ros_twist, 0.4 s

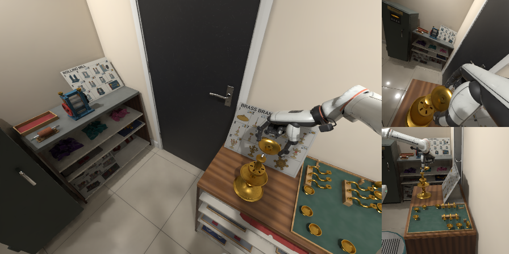R 571 172 1086, -15 8 -98, 32 95 3, 54, tips 21 14 176, 21 115 178, 9 65 89, -14 61 79, -31 60 72. Base. Camera 13 201 1591, 63 40 -67, 53 -85 0

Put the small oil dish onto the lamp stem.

twist: {linear: {x: -0.067, y: 0.022, z: -0.004}, angular: {x: 0.00, y: 0.00, z: 0.00}}
gripper: {position: 0.039}
thumb: {thumb_x: 0.000, thumb_y: 0.000, thumb_z: 0.000}
index: {index_x: 0.000, index_y: 0.000, index_z: 0.000}
middle: {middle_x: 0.000, middle_y: 0.000, middle_z: 0.000}
ring: {ring_x: 0.000, ring_y: 0.000, ring_z: 0.000}
little: {little_x: 0.000, little_y: 0.000, little_z: 0.000}
cmd_vel: {linear: {x: 0.000, y: 0.000}, angular: {z: 0.000}}
